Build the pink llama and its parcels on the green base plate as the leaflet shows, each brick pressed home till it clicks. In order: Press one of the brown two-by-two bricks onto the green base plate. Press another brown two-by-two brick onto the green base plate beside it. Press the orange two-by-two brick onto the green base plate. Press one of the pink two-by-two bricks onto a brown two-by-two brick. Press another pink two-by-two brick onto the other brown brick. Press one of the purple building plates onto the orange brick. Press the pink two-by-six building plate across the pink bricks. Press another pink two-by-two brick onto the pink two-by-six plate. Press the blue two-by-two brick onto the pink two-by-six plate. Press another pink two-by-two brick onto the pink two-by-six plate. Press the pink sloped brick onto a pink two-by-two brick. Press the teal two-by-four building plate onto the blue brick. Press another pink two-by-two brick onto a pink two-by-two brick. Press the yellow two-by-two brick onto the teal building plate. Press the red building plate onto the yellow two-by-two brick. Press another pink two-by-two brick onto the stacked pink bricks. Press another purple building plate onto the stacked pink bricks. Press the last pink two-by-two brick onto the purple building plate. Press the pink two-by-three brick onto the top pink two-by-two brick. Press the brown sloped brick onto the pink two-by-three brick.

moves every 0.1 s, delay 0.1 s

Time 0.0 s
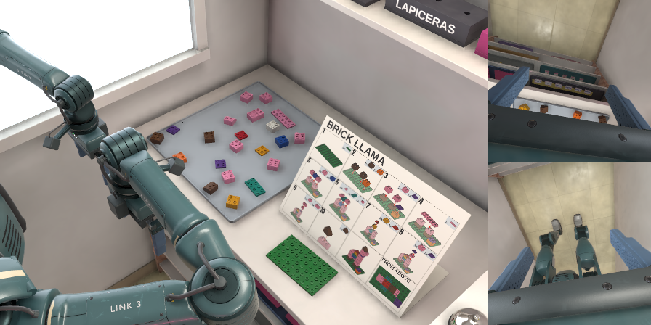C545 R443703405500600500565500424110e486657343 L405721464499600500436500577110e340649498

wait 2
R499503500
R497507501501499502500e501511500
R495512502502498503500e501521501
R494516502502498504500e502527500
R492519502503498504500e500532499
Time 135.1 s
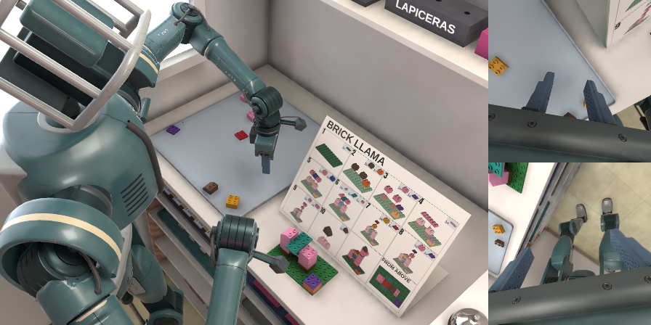C545 R485731400494596527492527404110e471704316 L506757506504600499485500401043e448673551

L489505557500481499500
L490505557500481499500
L491505557500481499500
L492505558501480499500
L493505558501480499500
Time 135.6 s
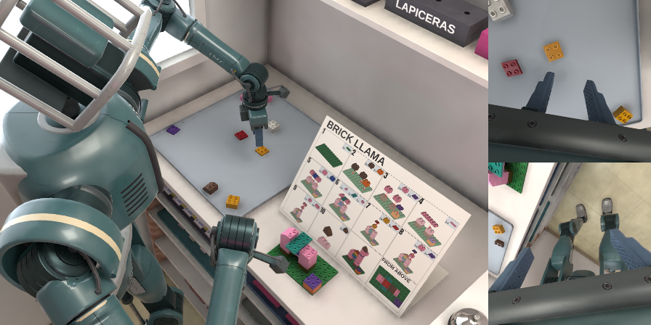C545 R485731400494596527492527404110e471704316 L501759533505600500517499401043e436668554

L494505557500481499500
L495505557500481499500
L495505558501481499500
L495505557501481499500
L495504557501481499500
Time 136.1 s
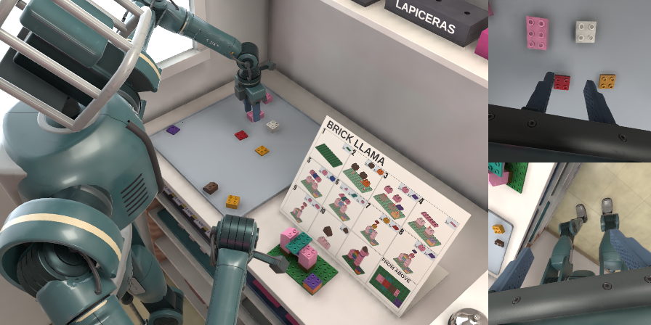C545 R485731400494596527492527404110e471704316 L498762563506600503550500413043e432667554

L495505557501481500500
L494506557501481500500
L495509555501484499500
L495511553501487499500
L497513538501493500500
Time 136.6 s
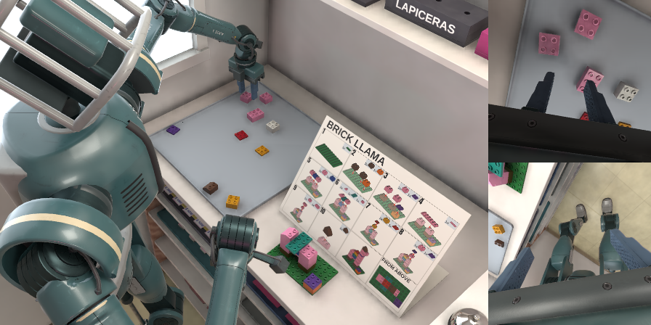C545 R485731400494596527492527404110e471704316 L495766592505600506576500434043e439671553

L498514522501497500500
L499510509
hold
hold
hold
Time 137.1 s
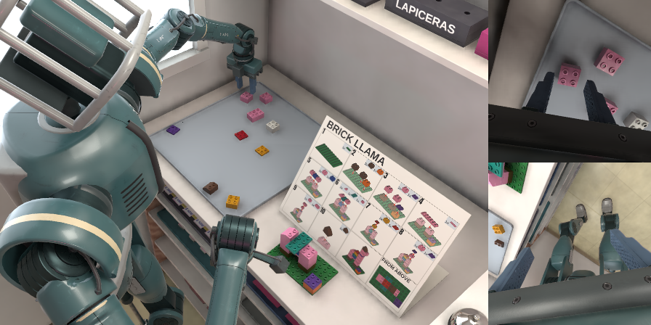C545 R485731400494596527492527404110e471704316 L494771603505600507580500440043e448680550

L500507500
L500514500
L500519500
L500518500
L500513500
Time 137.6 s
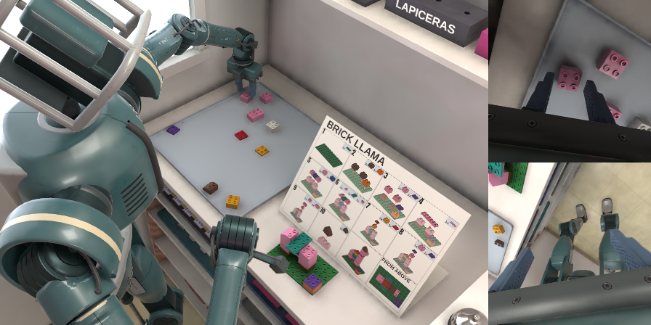C545 R485731400494596527492527404110e471704316 L494776603505600507580500440043e451685547

L500507500
hold
hold
hold
L500500500500500500460
L500500500500500500460
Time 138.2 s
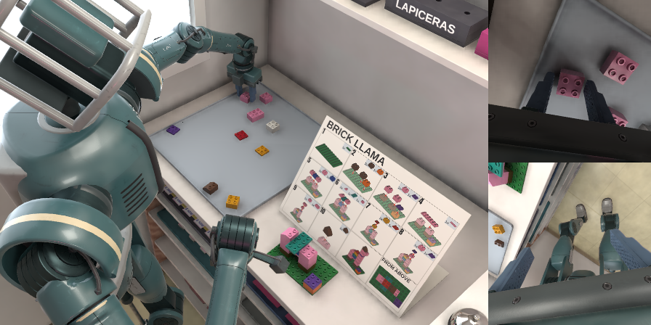C545 R485731400494596527492527404110e471704316 L494779603505600507580500440043e453687546

L500500500500500500460
L500500500500500500466
hold
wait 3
L501492500
L501483498
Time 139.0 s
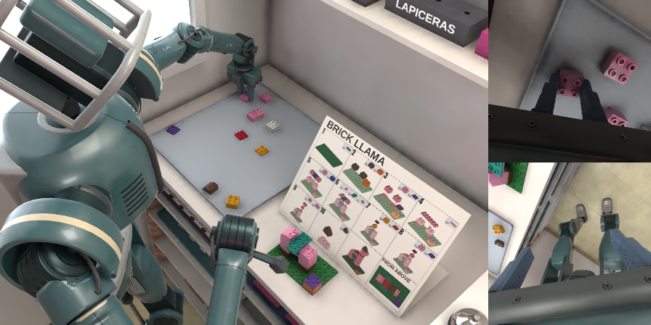C545 R485731400494596527492527404110e471704316 L494779603505600507580500440030e453687546

L501474490500501500500
L502470479500503500500
L503472466500507500500
L505479454499511500500
L507487445499515500500
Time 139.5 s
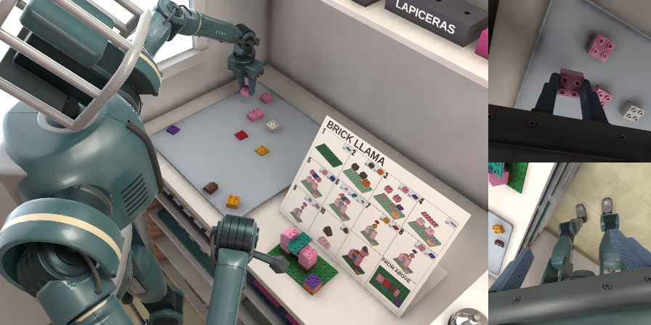C545 R485731400494596527492527404110e471704316 L495767596506600508577501436030e441673553

L508491442499517501500
L508494441499518501500
L508495442499518500500
L508496442500518500500
L508495442500518500500
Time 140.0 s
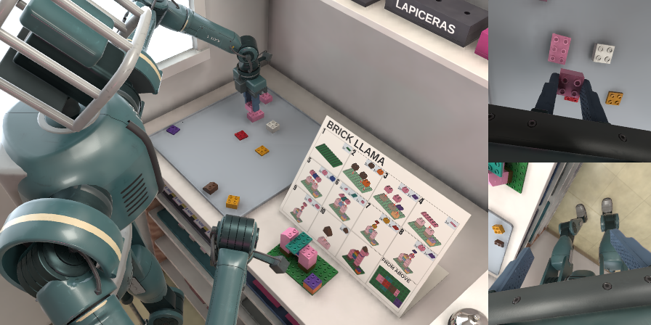C545 R485731400494596527492527404110e471704316 L498762567507600505555500417030e432666554

L508495442499518500500
L507495442499518501500
L508495442500519501500
L509495443500518500500
L510495444499518500500
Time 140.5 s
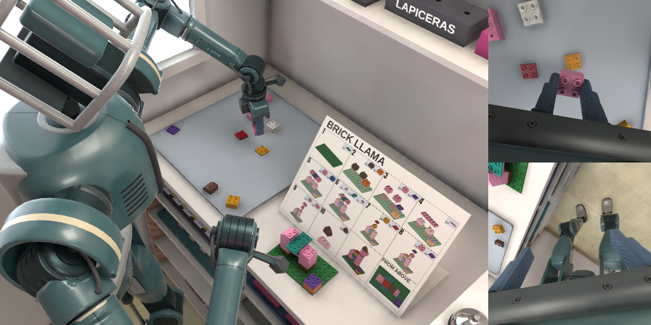C545 R485731400494596527492527404110e471704316 L502759537508600503525501403030e434668554

L511495444499518500500e526509496
L512495443500518500500e532508493
L514494443500518500500
L514495444500518501500
L516495444500518500500
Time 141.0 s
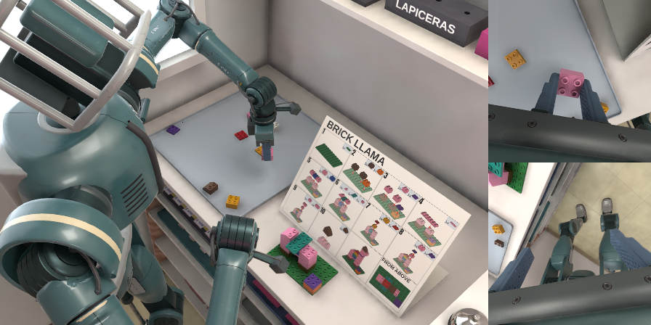C545 R485731400494596527492527404110e471704316 L508756508509600500493500400030e448673551

L517495444499518500500
L517494444499518500500
L517494445500517500500
L517494445500518500500
L517494445500518500500e541505465
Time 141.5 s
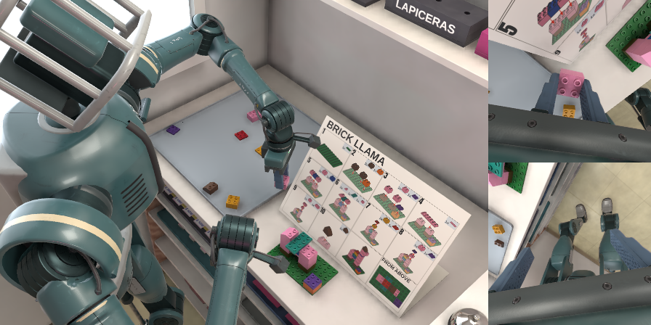C545 R485731400494596527492527404110e471704316 L516753479508600497462500408030e470679540

L516494445500518500500e539502463
L516496444500518499500
L516497445499517500500
L516503447499515500500
L516512451500512500500
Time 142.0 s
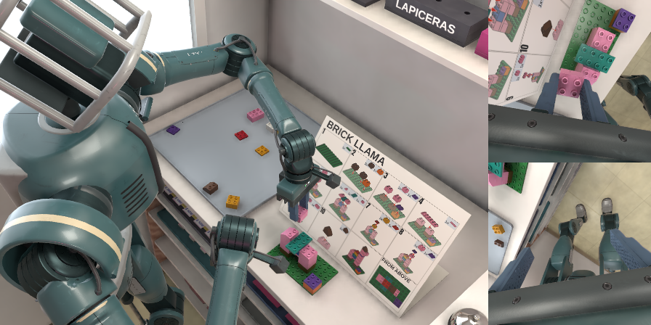C545 R485731400494596527492527404110e471705316 L525751450506600495434500425030e489682520

L511518463500508499500
L506519480
L502515494
hold
hold
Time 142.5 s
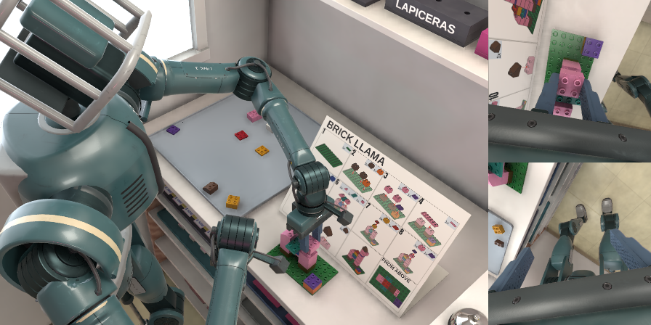C545 R485731400494596527492527404110e471705316 L530758435506600494426500433030e496687505

L500500500
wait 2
L499504500
L498506500
L499505500
L500502500
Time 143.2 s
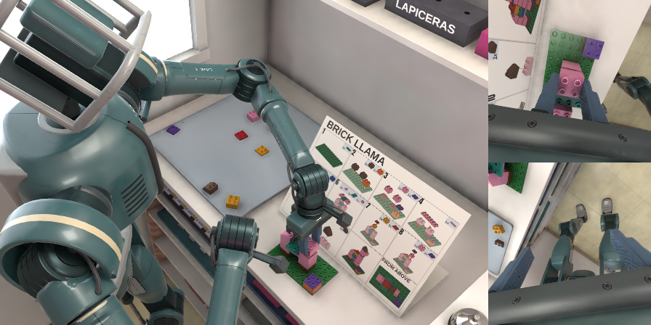C545 R485731400494596527492527404110e471705316 L530760435506600494426500433030e496688505

hold
hold
hold
L500503501
L500506501
hold
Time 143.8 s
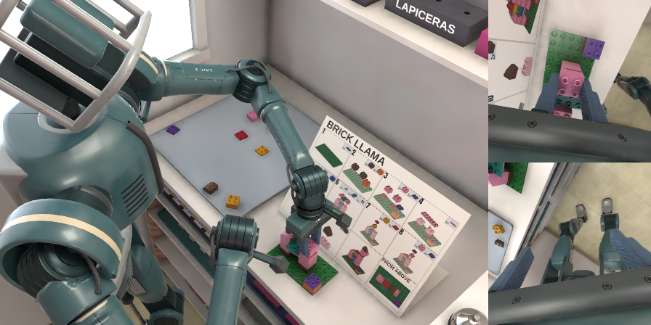C545 R485731400494596527492527404110e471705316 L530761435506600493426500433030e495688505

L499502500
hold
hold
L499499500
L499497500
L500496500
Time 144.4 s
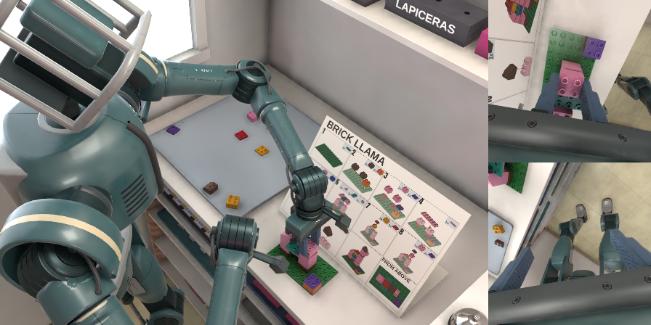C545 R485731400494596527492527404110e471705316 L529761435506600493426500433030e495688505

hold
hold
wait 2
L500503500
L501506499
L500505499
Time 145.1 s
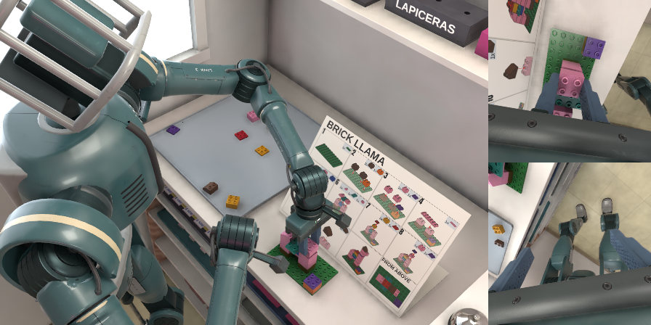C545 R485731400494596527492527404110e471705316 L529762435506600493426500433030e495688505

L500502500
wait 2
L500505501
L499508501
L499511501
L499511501501500501500
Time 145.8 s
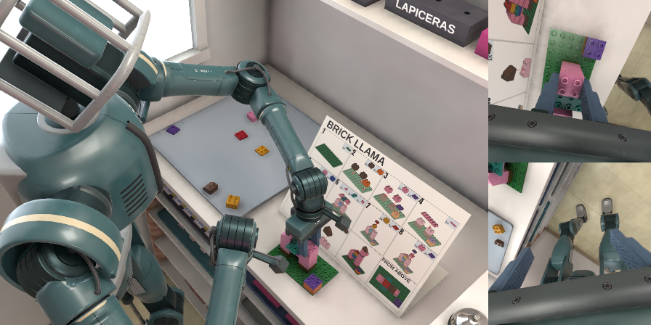C545 R485731400494596527492527404110e471704316 L530763435507600493426500433030e495689505

L499511502
hold
hold
L499506502
L499502502501500501514
L499501502
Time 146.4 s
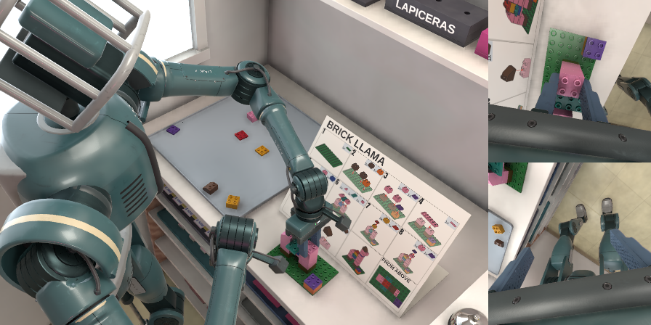C545 R485731399494596527492527404110e471705316 L530763435506600493426500433030e495689504

hold
L500499500
L500498499
L500491499
L499483502
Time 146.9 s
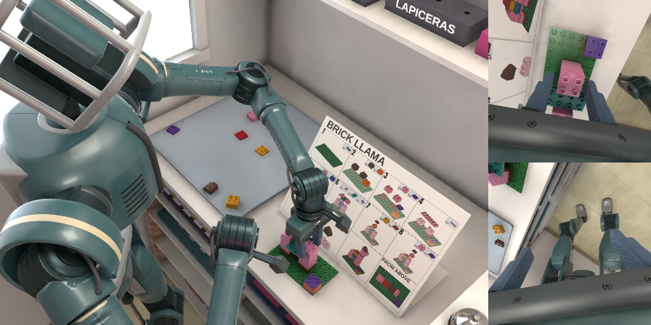C545 R485731400494596527492527404110e471705316 L529762435505600494426500433044e495689504

L491476512500498500500
L479476523500496500500
L469488534501492501500
L464501540501487502500e477494540
L461511543502484502500
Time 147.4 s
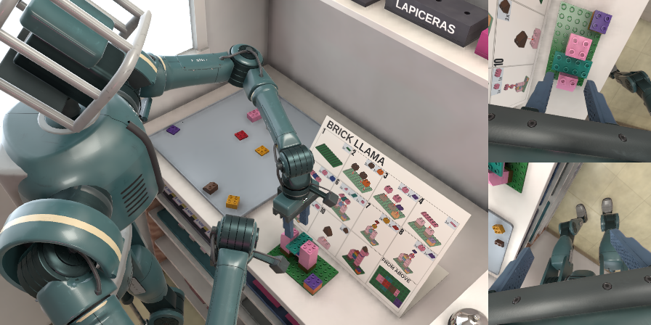C545 R485731400494596527492527404110e471705316 L520753445505600495431500427044e492684515

L461513543502484502500
L460515543502485502500
L461515543501485502500
L461515543501485502500
L462515543501484503500
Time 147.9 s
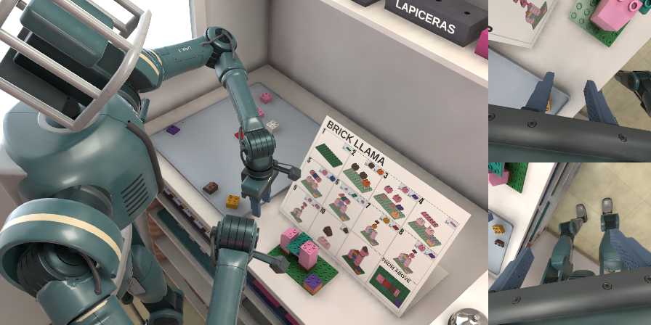C545 R485731400494596527492527404110e471704316 L500760468503600498455500411044e475684534

L463517541501485503500
L466520537501487502500
L475520527501491501500
L487517515
L495510506
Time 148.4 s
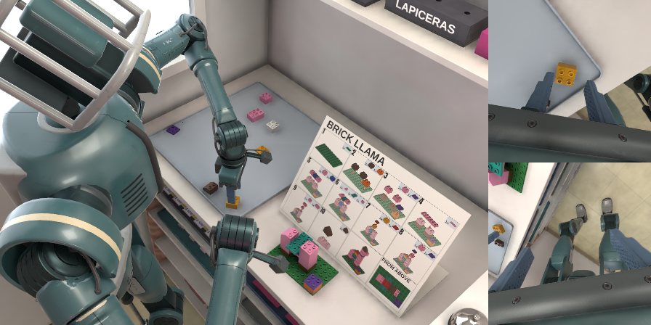C545 R485731400494596527492527404110e471704316 L484769485500600500475500403044e456682547

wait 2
L500500500
L500501500
L500506501
L500511501
L500515501
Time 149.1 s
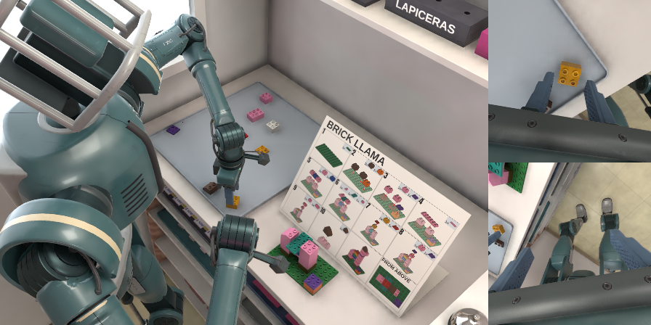C545 R485731400494596527492527404110e471704316 L483772486500600500475500403044e455682547

L500514500
L501511500
L500506500
hold
hold
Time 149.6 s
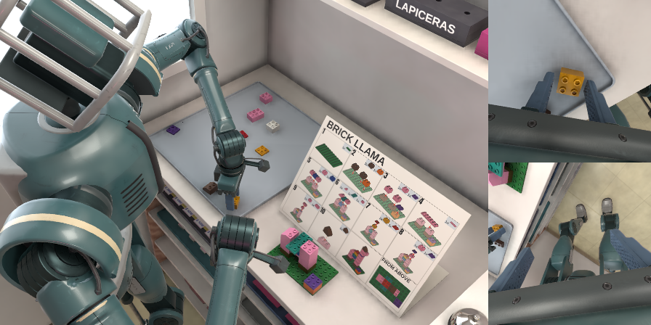C545 R485731400494596527492527404110e471704316 L483778486500600500475500403044e456685546

L500500500500500500460
L500500500500500500460
L500500500500500500460
L500500500500500500465
hold
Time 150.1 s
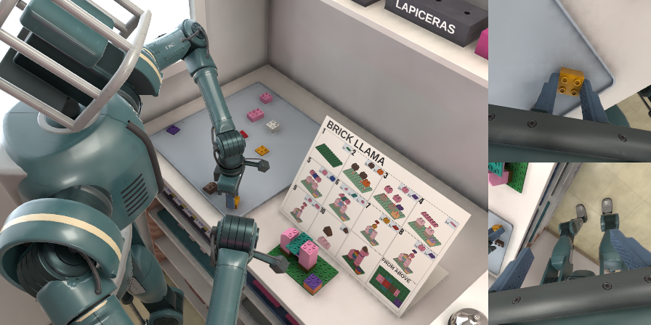C545 R485731400494596527492527404110e471704316 L483778486500600500475500403030e456685546

hold
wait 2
L500492500e501494501
L501482498
L508470491500503500500
L515463483500506501500
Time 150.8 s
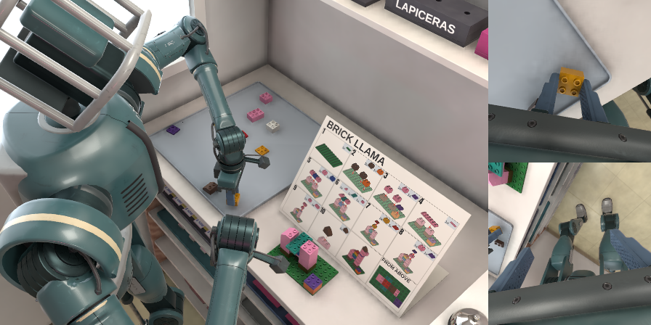C545 R485731400494596527492527404110e471704316 L483773486500600500475500403030e456683546

L524464473500510501500
L531470466500513500500
L535477461500515500500
L536481460500515500500e543500470
L536483460500515500500
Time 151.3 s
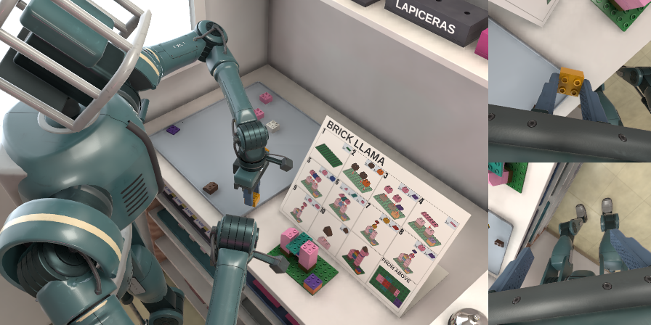C545 R485731400494596527492527404110e471704316 L497757470500600501455500411030e469682539

L537482459499515500500
L536484459499515500500
L536487460500514500500
L536495461500514499500
L532504464500512499500
